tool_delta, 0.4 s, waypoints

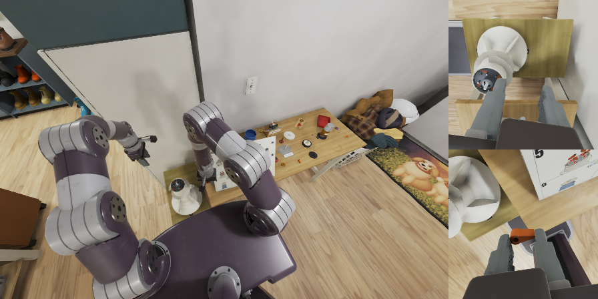R -86 786 327, 0 100 0, 100 0 4, 28. L -397 655 392, 0 100 1, -20 -1 98, 41. Base. Camera 951, 0 82 57, 100 0 0

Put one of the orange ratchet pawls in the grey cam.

R488339503500501499495 L501501498500501499500 B500500500
